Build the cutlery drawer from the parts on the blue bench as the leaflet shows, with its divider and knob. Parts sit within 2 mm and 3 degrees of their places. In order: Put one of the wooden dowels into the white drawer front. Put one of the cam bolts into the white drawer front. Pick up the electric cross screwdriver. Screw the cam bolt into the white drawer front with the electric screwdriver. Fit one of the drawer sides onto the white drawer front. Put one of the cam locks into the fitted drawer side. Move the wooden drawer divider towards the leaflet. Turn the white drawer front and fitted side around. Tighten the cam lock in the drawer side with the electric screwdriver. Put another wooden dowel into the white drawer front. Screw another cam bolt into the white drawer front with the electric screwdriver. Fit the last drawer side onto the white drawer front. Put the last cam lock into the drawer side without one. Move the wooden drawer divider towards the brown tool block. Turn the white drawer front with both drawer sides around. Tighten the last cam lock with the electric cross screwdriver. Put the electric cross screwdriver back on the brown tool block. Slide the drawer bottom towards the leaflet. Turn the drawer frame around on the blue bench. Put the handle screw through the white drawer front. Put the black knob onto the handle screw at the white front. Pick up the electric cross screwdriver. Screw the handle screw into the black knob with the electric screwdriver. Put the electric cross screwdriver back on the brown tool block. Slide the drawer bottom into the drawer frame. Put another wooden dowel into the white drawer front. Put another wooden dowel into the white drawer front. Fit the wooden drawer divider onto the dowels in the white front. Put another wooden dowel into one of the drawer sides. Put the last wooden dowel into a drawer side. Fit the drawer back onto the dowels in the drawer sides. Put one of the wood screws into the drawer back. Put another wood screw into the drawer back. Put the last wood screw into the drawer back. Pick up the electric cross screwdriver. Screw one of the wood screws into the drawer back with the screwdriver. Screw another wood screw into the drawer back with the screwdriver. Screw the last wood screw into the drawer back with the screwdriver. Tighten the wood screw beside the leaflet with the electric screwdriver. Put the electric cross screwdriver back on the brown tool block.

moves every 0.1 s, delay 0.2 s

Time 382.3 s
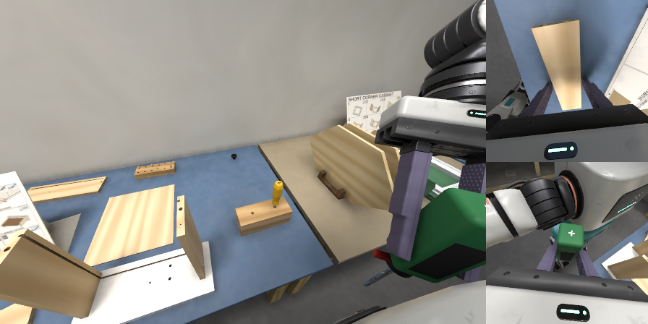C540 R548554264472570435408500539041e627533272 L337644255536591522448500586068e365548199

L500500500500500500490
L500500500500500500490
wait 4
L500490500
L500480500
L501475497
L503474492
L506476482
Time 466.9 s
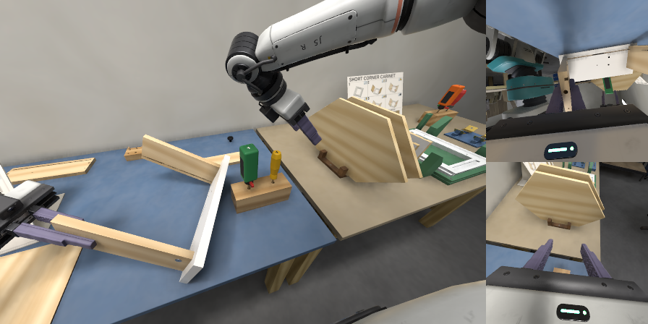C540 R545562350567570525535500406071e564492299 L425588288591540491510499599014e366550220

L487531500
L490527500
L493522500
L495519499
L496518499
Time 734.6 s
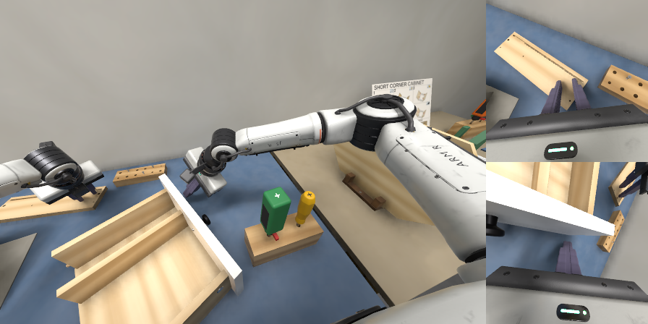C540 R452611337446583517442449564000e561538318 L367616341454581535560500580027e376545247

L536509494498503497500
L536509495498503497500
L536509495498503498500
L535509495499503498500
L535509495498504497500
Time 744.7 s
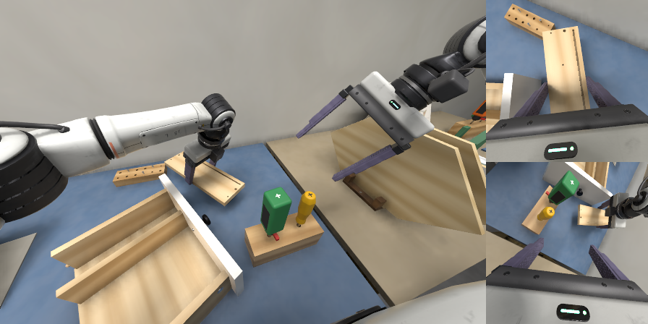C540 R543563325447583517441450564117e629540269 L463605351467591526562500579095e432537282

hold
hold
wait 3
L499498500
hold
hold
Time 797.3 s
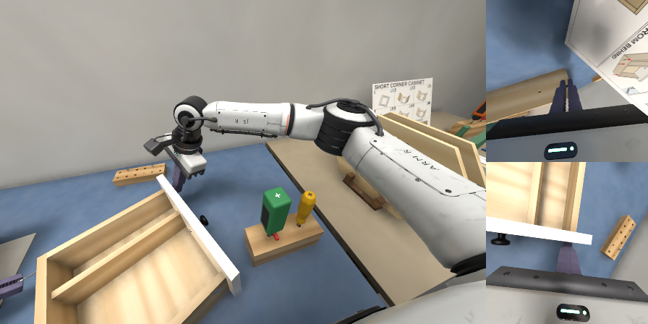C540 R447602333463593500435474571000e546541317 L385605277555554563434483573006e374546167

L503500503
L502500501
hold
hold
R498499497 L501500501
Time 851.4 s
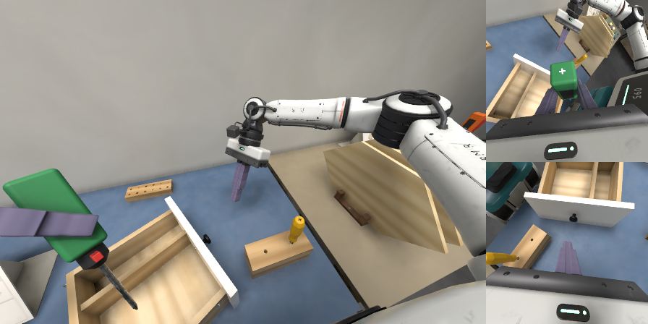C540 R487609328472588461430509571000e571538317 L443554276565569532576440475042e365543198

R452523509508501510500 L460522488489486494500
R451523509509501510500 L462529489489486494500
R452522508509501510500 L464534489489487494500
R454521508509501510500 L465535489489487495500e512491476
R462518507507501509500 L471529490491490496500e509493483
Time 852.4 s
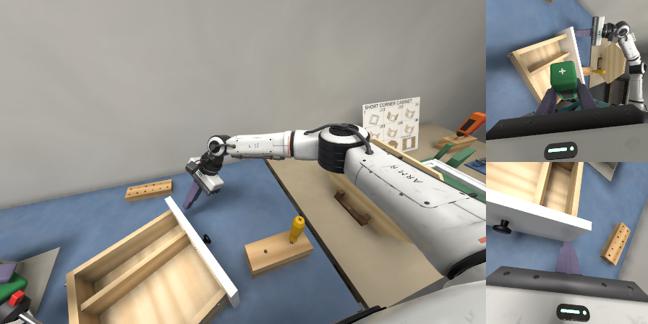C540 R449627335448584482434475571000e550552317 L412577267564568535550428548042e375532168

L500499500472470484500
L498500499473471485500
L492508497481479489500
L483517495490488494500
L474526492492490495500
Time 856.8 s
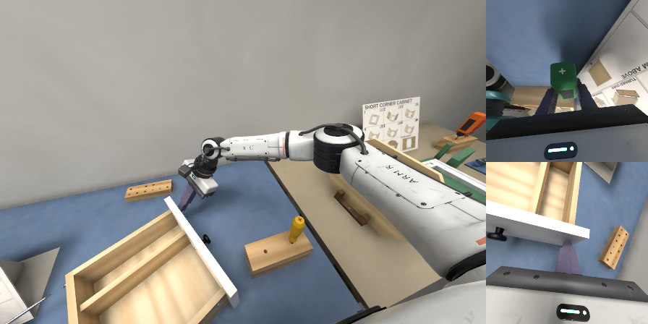C540 R445627333448584483434474570000e547552317 L358633251562567541434517573042e367546186

L509499510
R498500497 L506499507
L504499504
R497500495499499501500 L502498502
R496499495 L503498502500500499500
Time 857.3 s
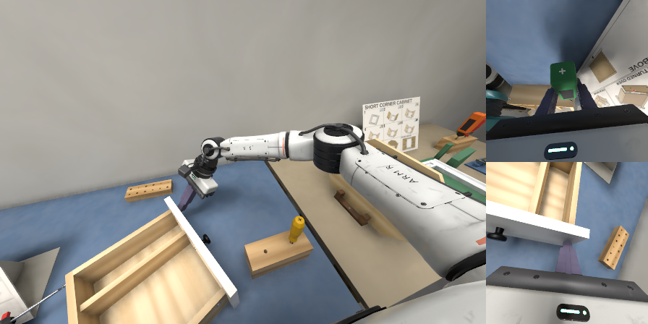C540 R444627333448584483434474570000e547552317 L363633255562567540434517574042e367546186

R495499494498499501500 L504499503
hold
hold
hold
hold
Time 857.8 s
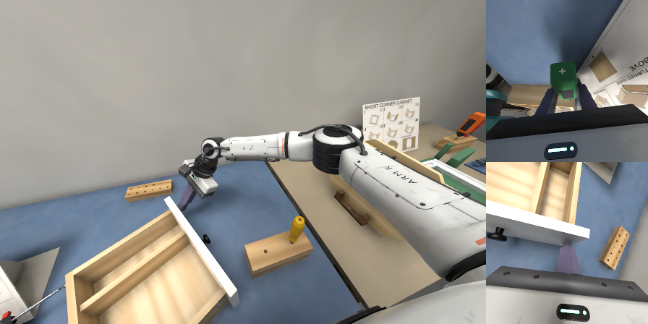C540 R444627333448584482434474571000e547552317 L363633255562567540434517573042e367546186

hold
hold
hold
hold
R495499493 L505498504
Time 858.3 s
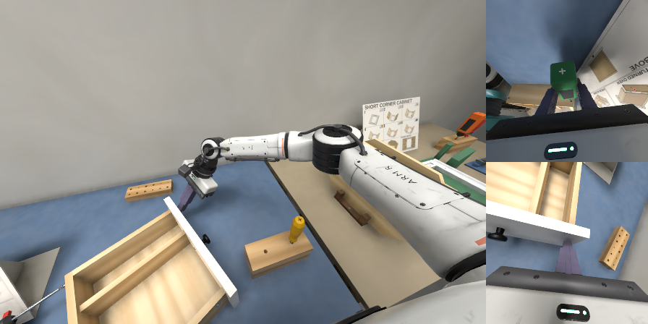C540 R444627332448584482434474571000e547552317 L363633256562567540434518573042e367546186

R494499492 L507498506501501499500
R494499491 L508498507
R493499491498498502500
hold
L508498507
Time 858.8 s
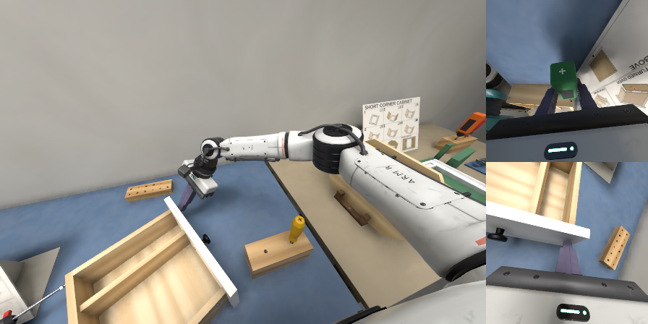C540 R444627333448584482434474571000e547552317 L363633256562567540434518573042e367546186

hold
L509498507
hold
hold
hold
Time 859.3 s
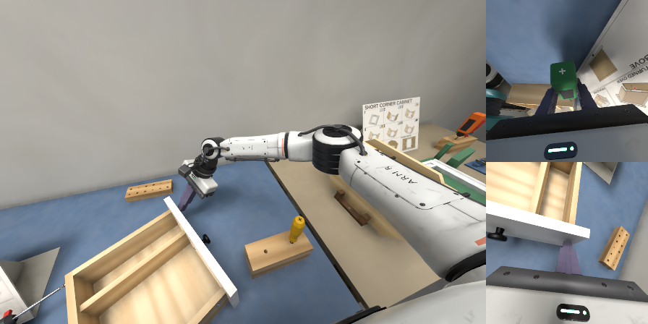C540 R444627333448584482434474570000e547552317 L363633256562567540434518573042e367546186

hold
hold
hold
R494499491499499502500
R495498492
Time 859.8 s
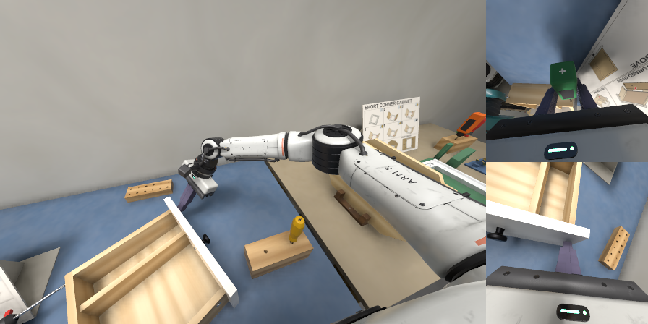C540 R444627333448584482434474570000e547552317 L363632256562567540434518573042e367546186

hold
L508498507
hold
hold
hold
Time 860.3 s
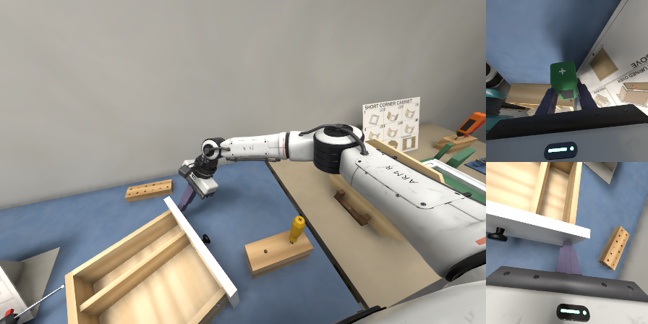C540 R445627333448584482434474570000e547552317 L364632256562567540434518573042e367546186

R494498492 L508499507
hold
L509498507
R494498491
hold
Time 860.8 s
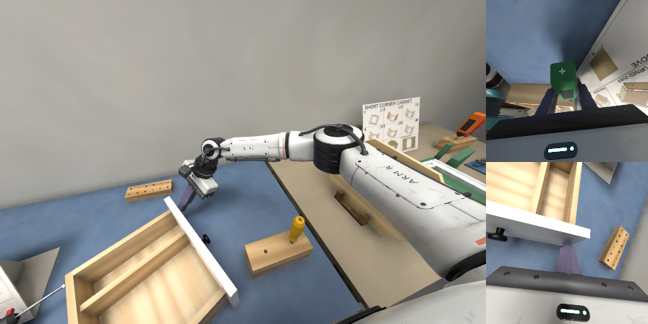C540 R445627333448584482434474571000e547552317 L364632256562567540434518573042e367546186

L509499507
hold
L509499508
hold
hold
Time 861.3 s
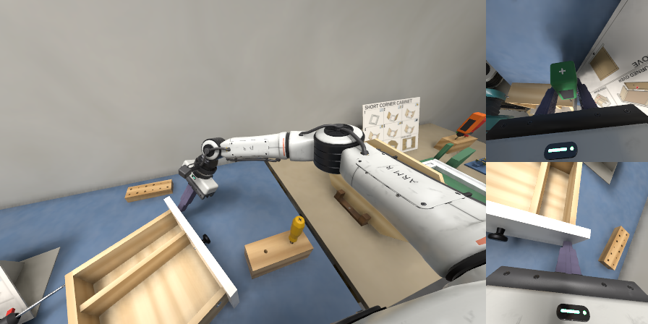C540 R445627332448584482434474571000e547552317 L364633257562567540434518573042e367546186

R493498491 L509498508
hold
L510498508
hold
L510499508
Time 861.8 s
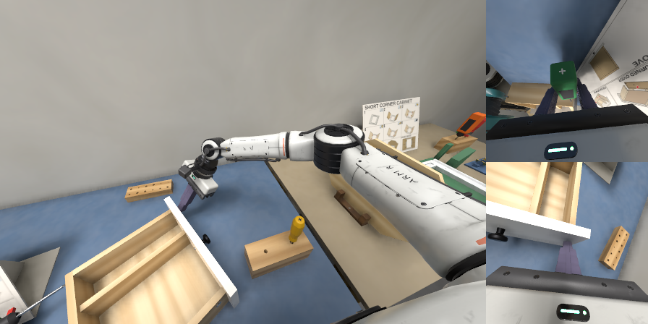C540 R445627332448584483434474571000e547552317 L364632257562567540434518573042e367545186

hold
L510499508
hold
R493498490 L510498508
hold
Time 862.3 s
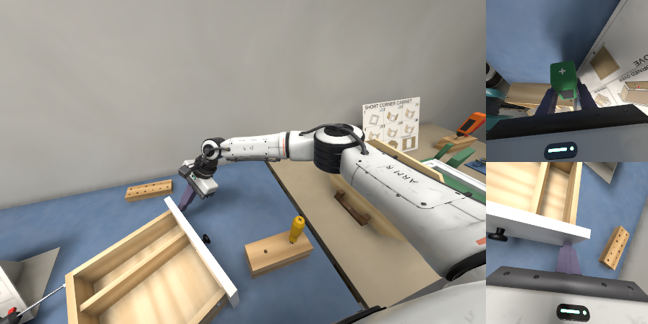C540 R445627332448584483434474571000e547552317 L365632257562567540434518573042e367545186

R492498490 L510499509
L510499509
hold
L511499509503501499500
hold
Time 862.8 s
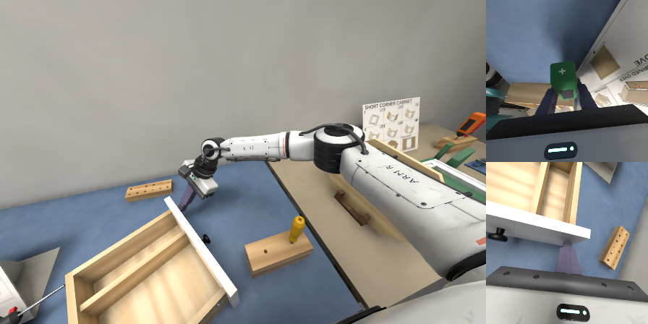C540 R445627332448584483434474571000e547552317 L365632257563567540434518573042e367546186

hold
hold
hold
hold
L510498509
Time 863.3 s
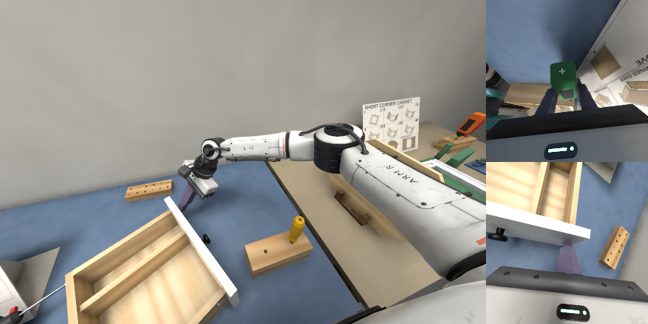C540 R445627332448584483434474571000e547552317 L365633257562567540434518573042e367545186

R492498489
hold
L511498509
hold
hold
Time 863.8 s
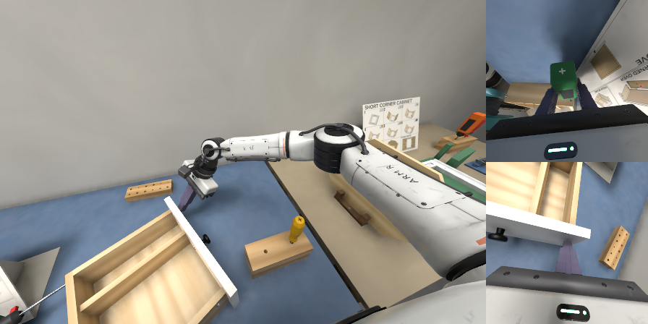C540 R445627332448584483434474571000e547551317 L365632258562567540434518573042e367545186

hold
L511498509
hold
R491498488 L511498509
L511499510
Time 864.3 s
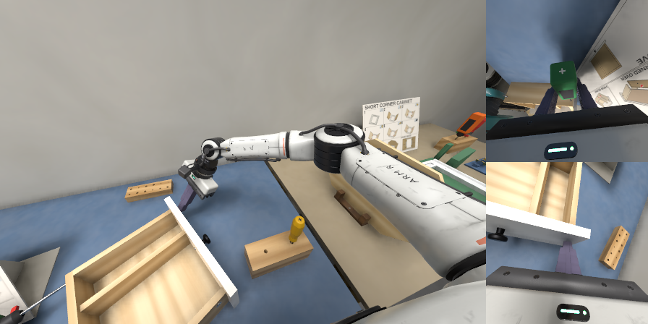C540 R445627332449584483434474571000e547551317 L365632258562567540434518573042e367545186

hold
L512498510
hold
hold
L512499510
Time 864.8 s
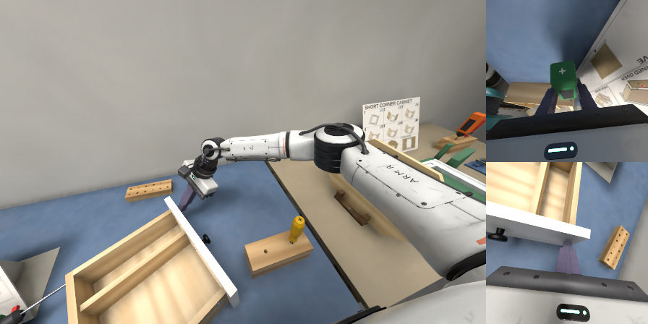C540 R445627332449584483434474571000e547551317 L366632258562567540434518573042e367545186

hold
R491498488497498503500 L512499510
L512498510
hold
R490498487 L512498510
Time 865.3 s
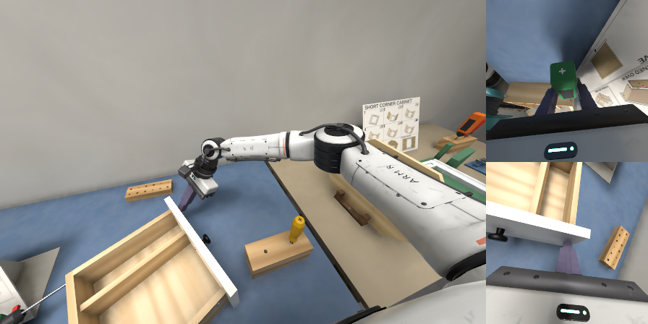C540 R445627332448584483434474571000e547552317 L366632258562567540434518573042e367545186

hold
L512499511
hold
hold
L512498510
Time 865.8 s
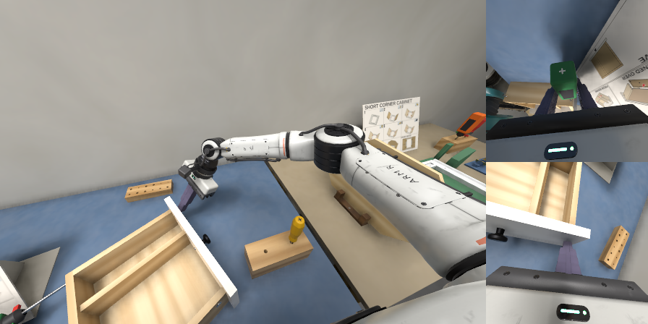C540 R445627332448584483434474571000e547552317 L366632258563567540434518573042e367545186

hold
L512498510503502499500
hold
hold
hold
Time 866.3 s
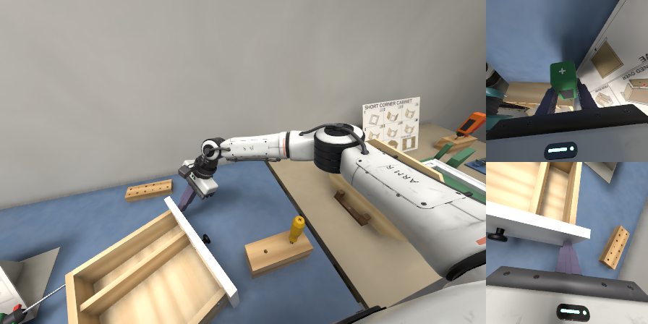C540 R445627332448584483434474571000e547552317 L366632258563567540434519573042e367545186

hold
hold
R493498490498498502500 L507499506502501499500
R495499494499498501500 L504499503502501500500
R496499496 L501500501
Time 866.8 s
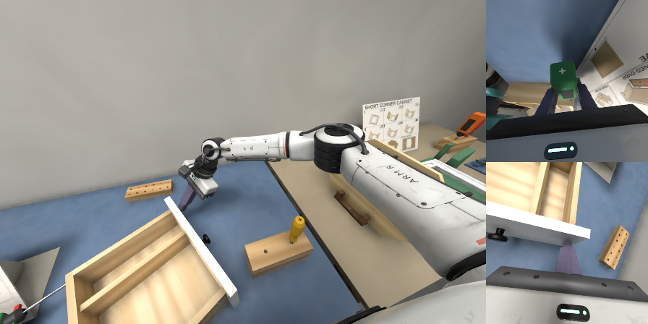C540 R445627332448584483434474571000e547551317 L366632258563567540434519573042e367546186

R498499497499499501500 L499500499501501500500
hold
R498500498 L500499499500500501500
hold
hold
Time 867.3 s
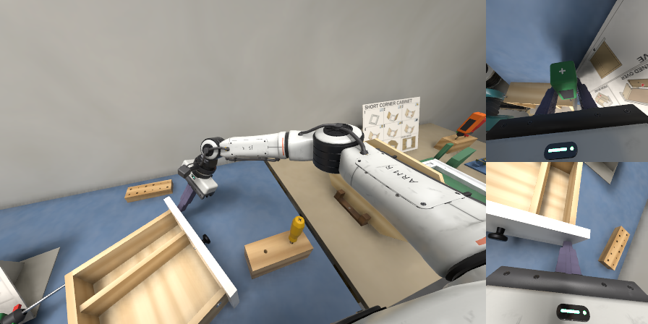C540 R444627332449584482434474570000e547552317 L366632258562567540434517573042e367545186

hold
hold
R499499497 L499500499
hold
hold
L500500499
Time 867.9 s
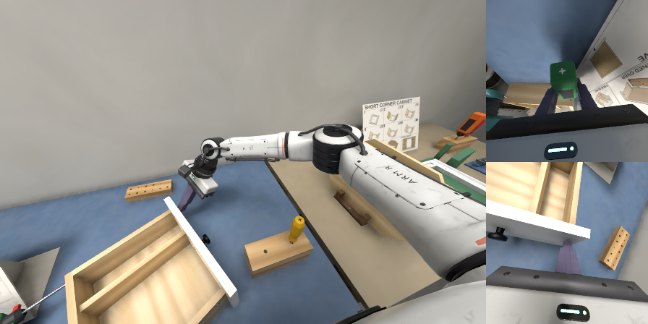C540 R444627332448584482434474570000e547552317 L366633258562567540434517573042e367546186

hold
hold
R510501499498500499500 L494501490499501500500
R523503497495500496500 L490502480497501498500
R534508484491501492500 L499504473494500494500
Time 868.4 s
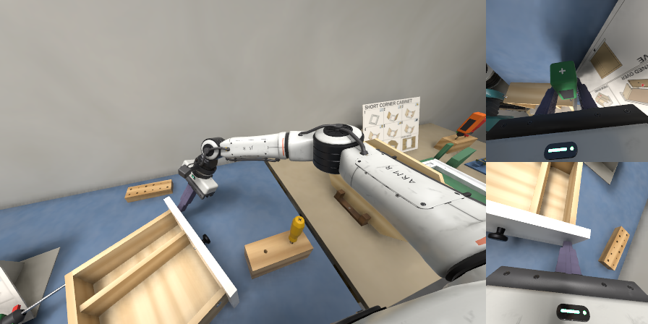C540 R446627332449584481433475570000e548552317 L365633256563567540434518573042e367546186

R537511469489501490500 L513506469491500490500
R533510468490500490500 L519508466488501489500
R525507476492500492500 L520508466488501489500
R513504487495500496500 L517507471489501490500
L513504478491501493500
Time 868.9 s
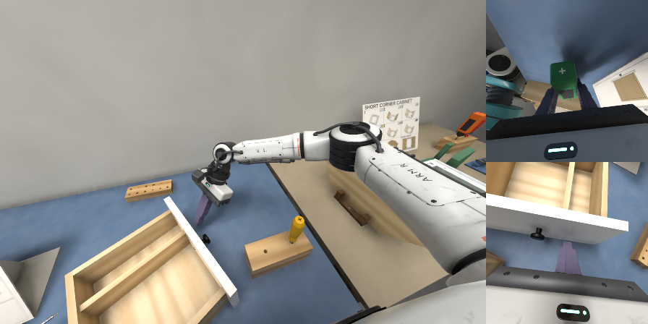C540 R463631320462587468432498574000e556551318 L370637239574561528440541569042e367547186

R501500499499500499500 L508502487495500496500
R500500500
hold
hold
hold
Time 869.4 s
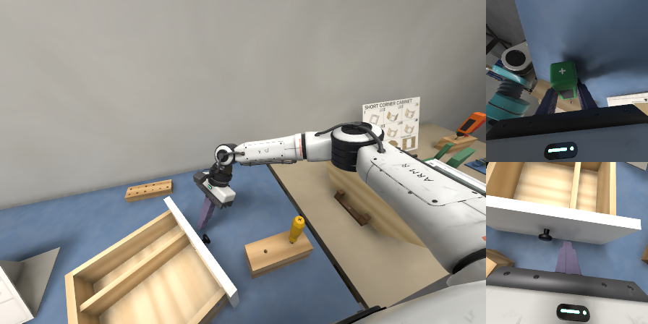C540 R464632318463586466433500574000e556551318 L374638233578558523443551565042e367548186

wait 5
L500499501
hold
hold
hold
R496500496
R492501491
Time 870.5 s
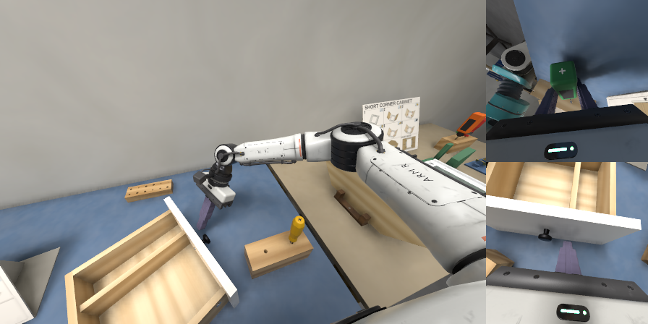C540 R464632318463586466432500574000e556551318 L374638233578558523443550565042e367548186

R492501491
R494500495
R496500497500499501500
R497500497
R497500497500500500500
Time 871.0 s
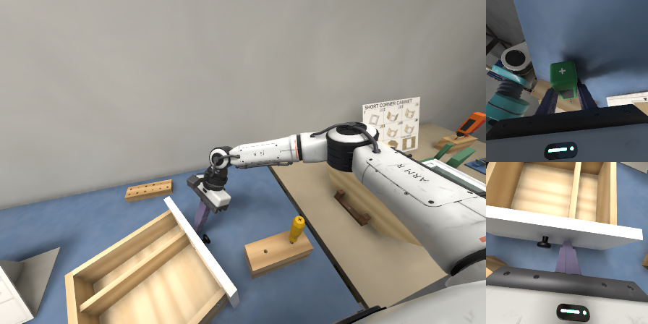C540 R460632315463586466432500573000e554551318 L374638233578558523443550565042e367548186

R497499497 L500499499
hold
hold
L506498505
L512497510
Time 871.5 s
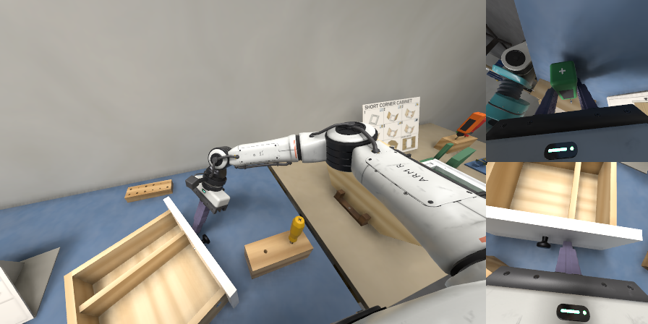C540 R460632315464587466432500574000e553551317 L374638233578558523443550565042e367548186

L511498509500499500500
L506499505
R497500496 L504499503
L503499502
R497499495499499502500 L502499502
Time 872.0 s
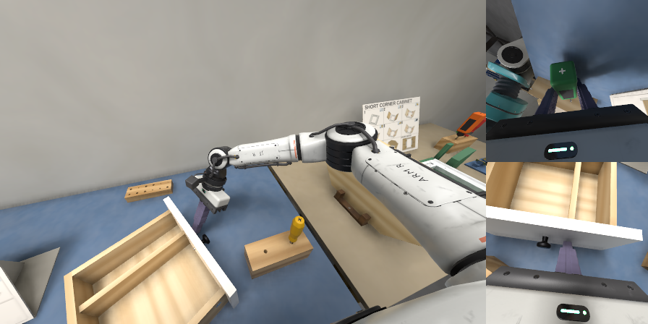C540 R460632315464587466432500574000e553551317 L379638237578558524443550564042e367546185

R496499494 L503499502501500499500
hold
hold
hold
L502499502
